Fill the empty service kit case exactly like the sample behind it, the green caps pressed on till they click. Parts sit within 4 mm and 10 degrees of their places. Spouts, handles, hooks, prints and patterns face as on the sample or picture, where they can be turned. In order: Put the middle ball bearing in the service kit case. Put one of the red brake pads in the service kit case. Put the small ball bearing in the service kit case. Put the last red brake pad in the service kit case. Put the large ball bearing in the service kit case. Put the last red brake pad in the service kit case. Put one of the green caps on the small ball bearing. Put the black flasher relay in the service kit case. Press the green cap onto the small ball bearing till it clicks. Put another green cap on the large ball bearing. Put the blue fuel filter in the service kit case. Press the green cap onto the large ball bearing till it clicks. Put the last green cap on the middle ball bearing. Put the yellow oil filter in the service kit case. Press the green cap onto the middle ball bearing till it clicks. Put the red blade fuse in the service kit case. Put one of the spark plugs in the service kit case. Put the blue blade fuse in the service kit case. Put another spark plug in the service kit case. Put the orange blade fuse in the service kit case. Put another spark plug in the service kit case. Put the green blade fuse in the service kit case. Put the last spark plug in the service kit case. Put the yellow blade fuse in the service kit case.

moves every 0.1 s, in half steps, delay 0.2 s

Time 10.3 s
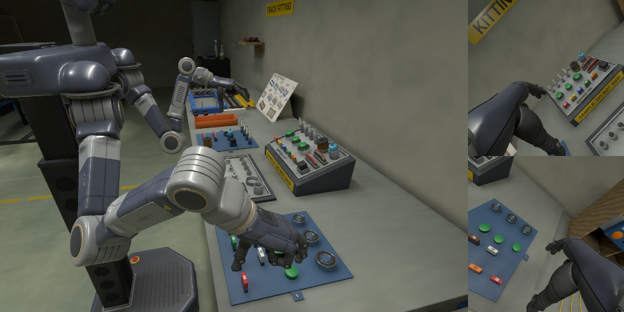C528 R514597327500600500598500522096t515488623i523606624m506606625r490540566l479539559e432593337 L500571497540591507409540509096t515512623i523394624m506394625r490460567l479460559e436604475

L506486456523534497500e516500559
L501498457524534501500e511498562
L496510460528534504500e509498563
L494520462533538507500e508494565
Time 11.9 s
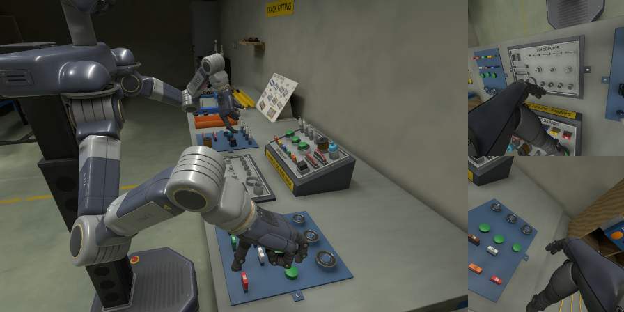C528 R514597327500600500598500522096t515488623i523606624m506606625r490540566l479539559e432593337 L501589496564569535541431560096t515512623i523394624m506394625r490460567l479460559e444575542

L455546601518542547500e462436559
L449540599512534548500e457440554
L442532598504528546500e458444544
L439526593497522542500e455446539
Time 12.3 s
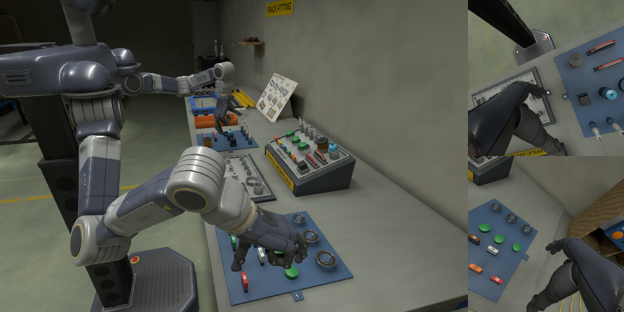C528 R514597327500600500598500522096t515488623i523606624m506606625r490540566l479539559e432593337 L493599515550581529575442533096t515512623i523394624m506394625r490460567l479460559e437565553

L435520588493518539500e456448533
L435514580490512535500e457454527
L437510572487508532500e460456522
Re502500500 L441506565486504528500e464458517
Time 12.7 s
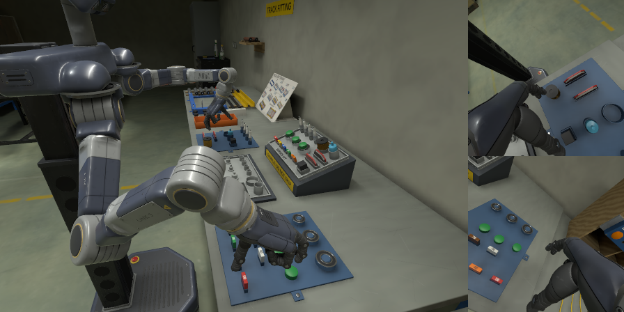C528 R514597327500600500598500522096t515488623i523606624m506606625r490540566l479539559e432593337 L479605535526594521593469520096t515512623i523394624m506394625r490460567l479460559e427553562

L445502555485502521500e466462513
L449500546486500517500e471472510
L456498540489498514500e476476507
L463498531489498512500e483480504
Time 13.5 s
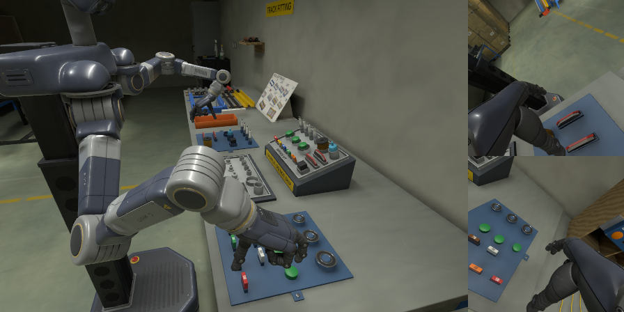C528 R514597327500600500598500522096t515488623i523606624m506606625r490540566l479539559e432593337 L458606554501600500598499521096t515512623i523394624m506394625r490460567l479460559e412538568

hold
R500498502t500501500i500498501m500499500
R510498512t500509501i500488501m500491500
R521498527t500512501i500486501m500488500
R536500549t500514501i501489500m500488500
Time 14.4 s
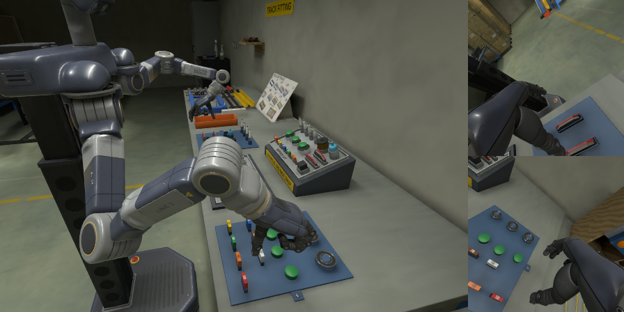C528 R524597339499600500598500522070t515504625i524588626m506589625r490540566l479539559e440592339 L457606554500600500598500522096t515512623i523394624m506394625r490460567l479460559e412538568

R562502579t500504500i500494499m500493499r500500499l500501499
R560510579t500502500i500499500m500499500r499500500l500501500
R559522576t500510500i500498500m500497500r500501498l500501499
R554540569t500499499i500501500m500501500r500500501l500500501
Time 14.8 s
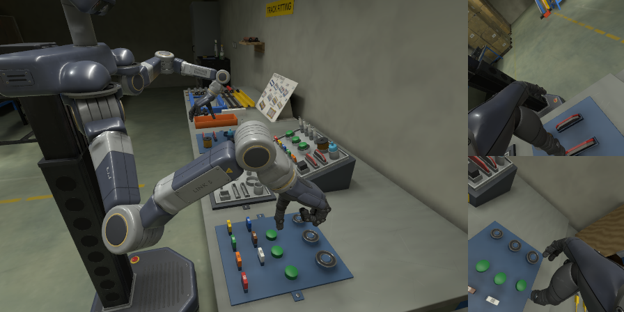C528 R538598356499600500598501522062t515507625i524583625m506584625r490540566l479539559e451590344 L457606554500600500598500522096t515512623i523394624m506394625r490460567l479460559e412538568

R548556562t500499500i500501500r500500501
R537574547m500501500r500500501
R525582534e499524524
R514578520
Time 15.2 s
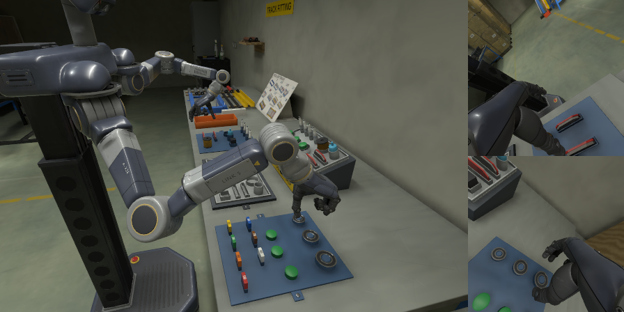C528 R550608371499600500598501522061t515509624i524584625m506584625r490540566l478539560e457592351 L457606555500600500598500522096t515512623i523394624m506394625r490460567l479460559e412538568

R506566510
R500548502
R498530500
R498514500
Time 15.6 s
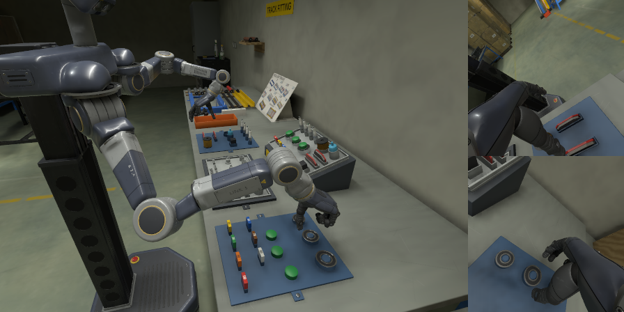C528 R553623375499600500598501522061t515509625i524585625m506585625r490540566l478539560e456596354 L457606555500600500598500522096t515512623i523394624m506394625r490460567l479460559e412538568

hold
hold
hold
hold
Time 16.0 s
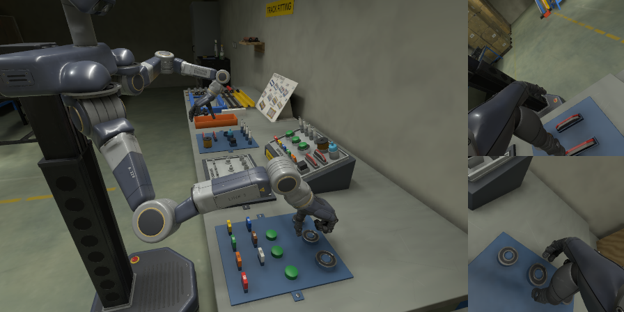C528 R553627375500600500598500522061t515509625i524585625m506585625r490540566l478539560e455598355 L457606555500600500598500522096t515512623i523394624m506394625r490460567l479460559e412538568

hold
R497496497
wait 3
R498506500
R500514502
R500520502
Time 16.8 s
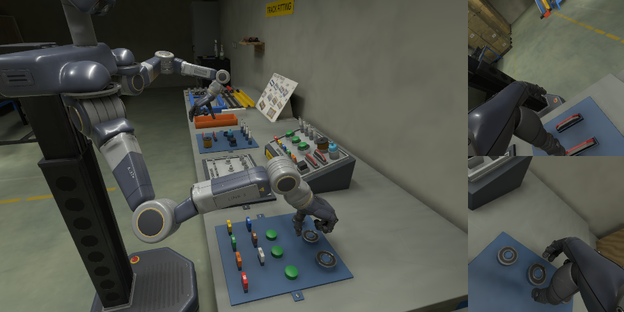C528 R553627375500600500598500522061t515509625i524585625m506585625r490540566l478539560e454598355 L457606555500600500598500522096t515512623i523394624m506394625r490460567l479460559e412538568

R498520500
R498516500
R498510500
R498504500
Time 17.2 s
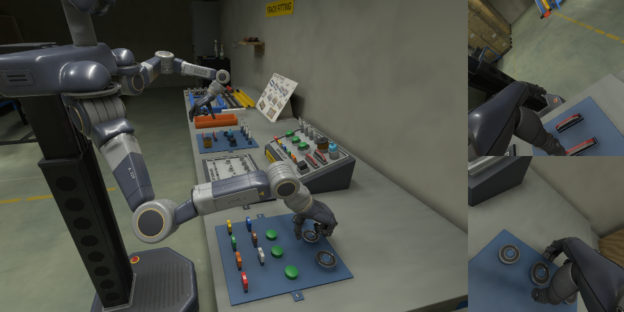C528 R553631375500600500598500522061t515509625i524585625m506585625r490540566l478539560e454599356 L457606555500600500598500522096t515512623i523394624m506394625r490460567l479460559e412538568

hold
hold
R498500500t500503500i500496500m500496500 L496510499t500496501i500507501m500504500e504500499
R498502500t500504500i500495500m500495500 L496524499t500488501i500515501m500512500e509500498
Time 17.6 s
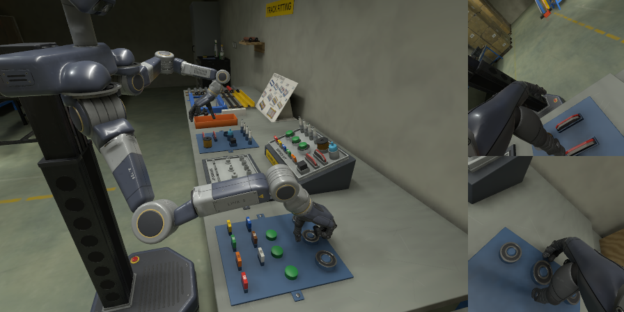C528 R553632375500600500598500522061t515509625i524585625m506585625r490540566l478539560e454600356 L457606555500600500598500522096t515512623i523394624m506394625r490460567l479460559e412538568

Ri500495500m500495500 L497540497498500500500i501514501m500512500e513502497
Rt500504500i500495500m500495500 L497552497t500487500i501511500m500512500e515514497
Rt500504500i500495500m500495500 L498552500t500488500i500511500m500512500e513526499
Rt500504500i500495500m500495500 L498544502t500487500i500511500m500512500e508528500
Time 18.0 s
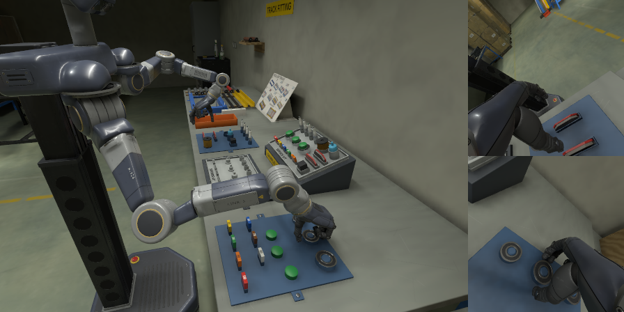C528 R553633375500600500598500522054t515512625i524580625m506580625r490540566l478539560e453599356 L457611554500600500598500522081t515502624i523408626m506404625r490460567l479460559e413538567

Rt500504500i500495500m500495500 L496532499t500487500i500511500m500512500e506518499
Rt500504500i500495500m500495500 L498520500t500489500i500512500m500512500
Rt500500499i500498500m499500500 L498510500t500490500i500513500m500512500
Rt500507499i499497499m500498499r500500499l501500499 Lt500491500i500506500m500512500
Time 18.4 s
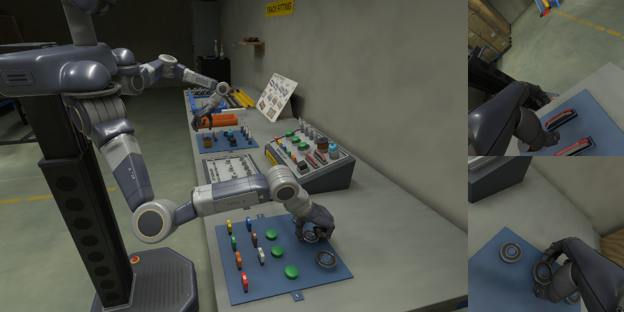C528 R553633375500600500598500522044t515516625i524575626m506574625r490540566l478539560e453600356 L456621554500600500598500522052t515487624i524421626m506419625r490460567l479460559e415543567

Rt501514498i499494499m500495498r500500497l501500497 Lt500491500i500505500m500505500
R498496500t501519497i499492498m500492498 Lt500497500m500504500
R498482500r500500497l501500497 Lt500497500
R498466502i499490498m500491498r500500497l500500498 Lt500497499i500503499m500503499r500499499
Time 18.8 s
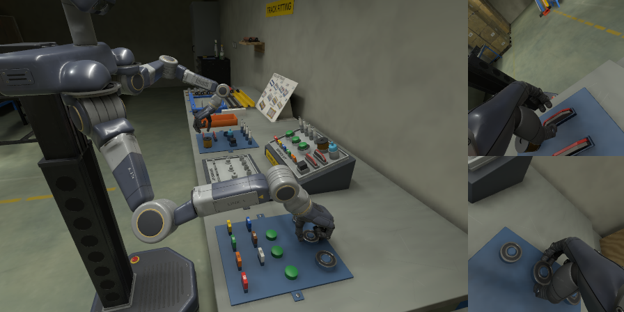C528 R553633375500600500598500522042t515517624i524573625m506574625r490540565l479539559e453599356 L456623554500600500598500522028t515475624i524432626m506432625r490460567l479460559e415543567

R495458505r500500497l500500498 Lt500498500i500500499m500501500
R488458516r500500497l500500498 Li500499500
R474466541e498502500
R460476569t501518497r500501497l500501498e492512507
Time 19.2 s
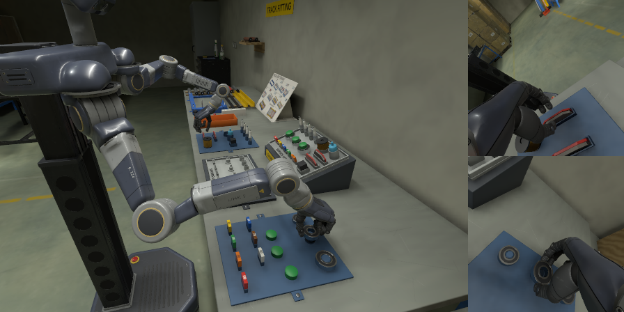C528 R552626376500600500598500522040t515518624i524573625m506573625r490540561l479539555e454598356 L456623554500600500598500522022t515472624i524435625m506435625r490460566l479460559e415543567

R452484586
R448488595
R446494597r499501498l500501498
R446496595
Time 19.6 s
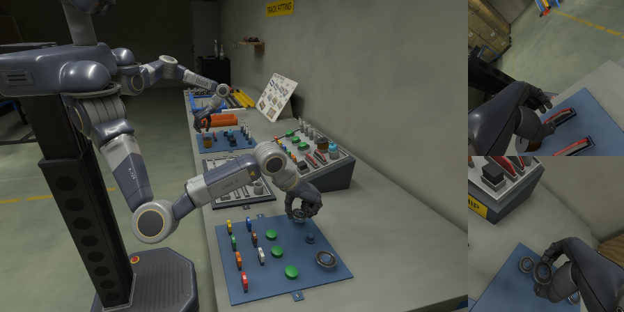C528 R545622389500600500598500522040t515518625i524573625m506573625r490541558l479540553e453601357 L456623554500600500598500522023t515472624i524434626m506434625r490460566l479460559e415543567

R446496595e500514527
R446496595r500502499l500501499e507510526
R446498595e510508531
R446498595e513508534
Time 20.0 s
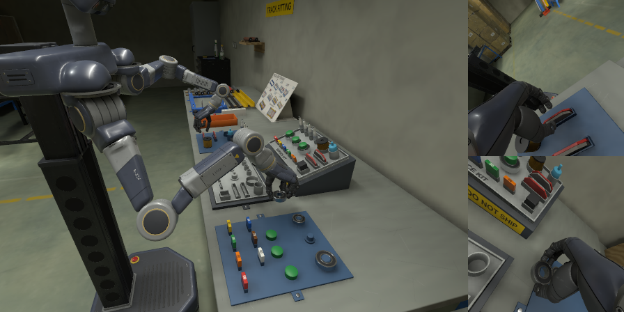C528 R533621412500600500598500522040t515518625i524573625m506573625r490542556l478541551e452606365 L456623554500600500598500522023t515472624i524434626m506434625r490460566l479460559e415543567

R448498595e517504536
R448500595e522502540
R447498593e523498542
R447500593e527496547 L498498498
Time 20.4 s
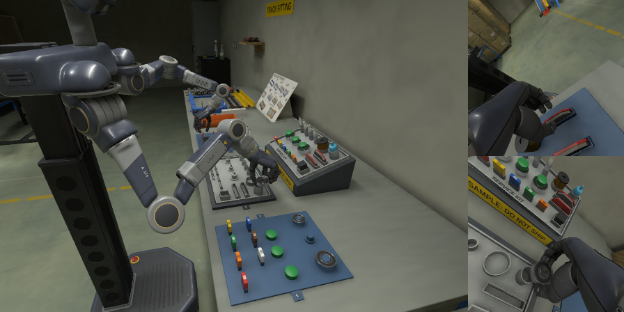C528 R521621434500600500598500522040t515518625i524573625m506573625r490543556l478542550e455607373 L456623555500600500598500522023t515472624i524434626m506434625r490460566l479460559e415543567

R447498593e530492552
R446500595e531490556
R448500595e527486561
R447502593e524484567
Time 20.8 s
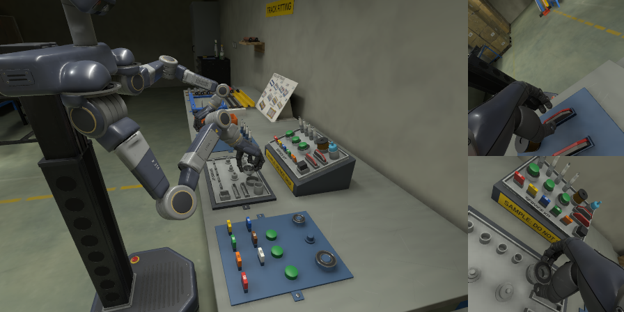C528 R511621452500600500598500522040t515518625i524573625m506573625r490543556l478542550e459606381 L456623554500600500598500522023t515472624i524434626m506434625r490460566l479460559e415543567

R447504593e521484570
R449506591e515484573
R456506580e508484565
R461510563e502488554
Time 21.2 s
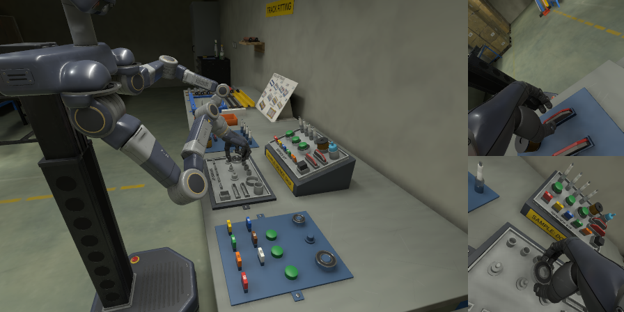C528 R500622473500600500598500522040t515518625i524573625m506573625r490543556l478542550e465603396 L456623555500600500598500522023t515472624i524434626m506434625r490460566l479460559e415543567

R475514540e499496533
R488516518e497500514
R495510505
hold
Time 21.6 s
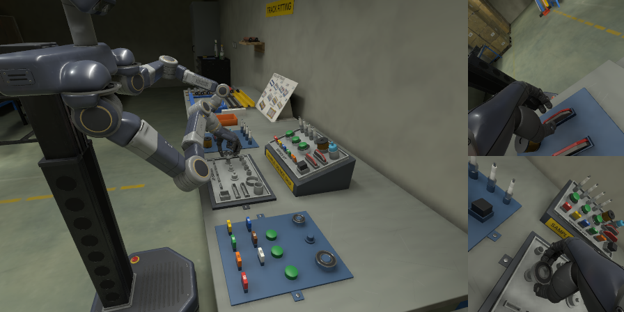C528 R492625488500600500598500522040t515518625i524573625m506573625r490543556l478542550e465601408 L456623555500600500598500522023t515472624i524434626m506434625r490460566l479460559e415543567

hold
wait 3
L497496495
hold
hold
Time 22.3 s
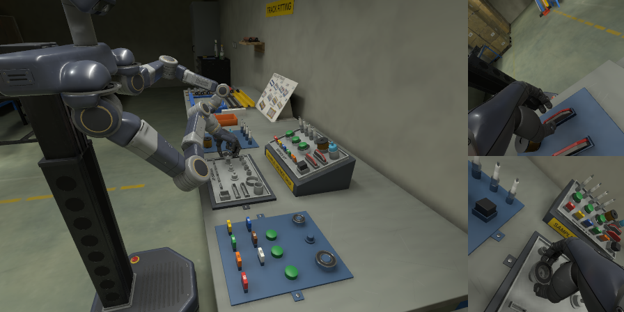C528 R491626489500600500598500522040t515518625i524573625m506573625r490543556l478542550e465601408 L456623555500600500598500522023t515472624i524434626m506434625r490460566l479460559e415543567

hold
R498502498 L500504500
R498508498 L500510500
R500514498 L500514500
R498516498 L498514500
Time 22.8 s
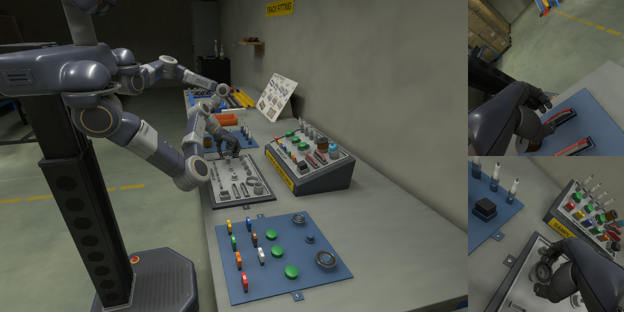C528 R491626489500600500598500522040t515518625i524573625m506573625r490543556l478542550e465601408 L456623555500600500598500522023t515472624i524434626m506434625r490460566l479460559e415544567

R498516498 L497514497
R498514498500502498500 L497512497
R498510498 L498510498
R498508498 L500506498
